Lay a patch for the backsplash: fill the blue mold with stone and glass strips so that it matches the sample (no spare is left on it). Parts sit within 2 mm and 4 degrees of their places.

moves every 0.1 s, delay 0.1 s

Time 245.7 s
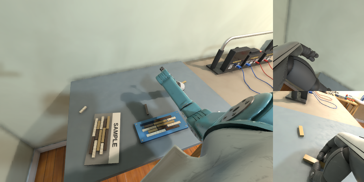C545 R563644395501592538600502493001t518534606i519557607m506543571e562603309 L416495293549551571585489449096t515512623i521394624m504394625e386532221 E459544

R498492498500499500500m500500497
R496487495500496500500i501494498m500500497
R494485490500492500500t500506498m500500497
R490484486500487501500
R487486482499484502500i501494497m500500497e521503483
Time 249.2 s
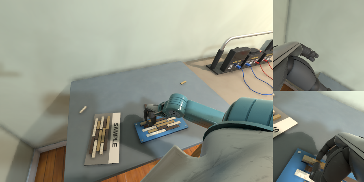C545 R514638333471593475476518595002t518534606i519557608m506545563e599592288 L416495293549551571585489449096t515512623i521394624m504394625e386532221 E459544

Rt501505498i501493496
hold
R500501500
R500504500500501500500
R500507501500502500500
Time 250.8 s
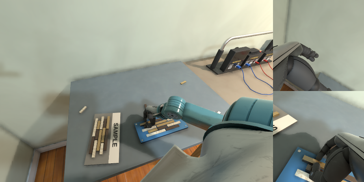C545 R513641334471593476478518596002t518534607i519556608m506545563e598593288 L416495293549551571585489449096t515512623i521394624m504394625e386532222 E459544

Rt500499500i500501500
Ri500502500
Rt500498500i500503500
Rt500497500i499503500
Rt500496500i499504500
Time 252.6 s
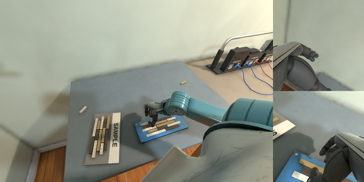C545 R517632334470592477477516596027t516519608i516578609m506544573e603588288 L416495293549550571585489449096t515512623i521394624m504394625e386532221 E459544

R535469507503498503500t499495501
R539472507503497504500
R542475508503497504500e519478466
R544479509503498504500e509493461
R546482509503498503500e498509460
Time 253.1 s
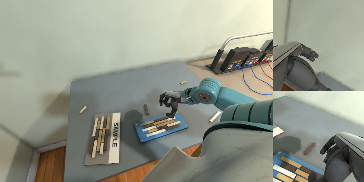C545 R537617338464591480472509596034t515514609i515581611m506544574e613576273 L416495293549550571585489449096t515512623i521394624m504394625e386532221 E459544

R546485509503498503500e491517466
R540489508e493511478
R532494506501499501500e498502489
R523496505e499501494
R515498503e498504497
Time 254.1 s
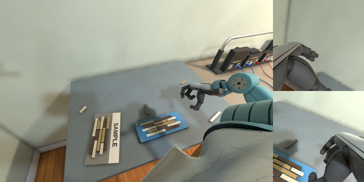C545 R558611342462591483469505595034t515514609i515581611m506544574e610581262 L416495293549551571585489449096t515512623i521394624m504394625e386532221 E459544

hold
hold
hold
hold
hold
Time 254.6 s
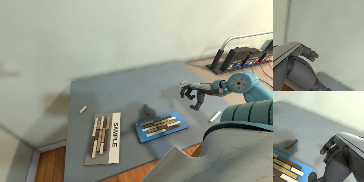C545 R558611342462591483469505595034t515514609i515581611m506544574e610580262 L416495293549551571585489449096t515512623i521394624m504394625e386532221 E459544

done
